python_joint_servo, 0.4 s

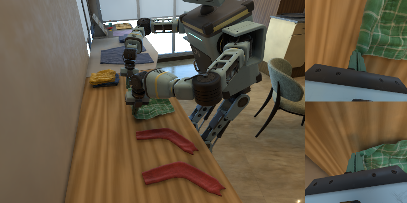R joints 113 31 -109 97 81 -56 -20, 540 -100 868, 19 20 -96, -98 3 -19, 2. L joints 101 44 -92 99 -103 65 -33, 545 180 868, 20 -21 -96, -98 -1 -20, 2. Torso joints 437. Base. Camera 618 974 1445, -18 -82 -55, -97 24 -4
right.servo_j([1.981, 0.535, -1.895, 1.689, 1.422, -0.986, -0.349])
right.gripper.move(0.002)
left.servo_j([1.765, 0.760, -1.600, 1.728, -1.804, 1.135, -0.580])
left.gripper.move(0.002)
torso.move(0.437)
base.move(0.000, 0.000, 0.000)

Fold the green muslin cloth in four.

right.servo_j([1.910, 0.447, -1.891, 1.445, 1.385, -0.898, -0.465])
left.servo_j([1.737, 0.649, -1.618, 1.479, -1.840, 1.015, -0.692])
left.gripper.move(0.003)
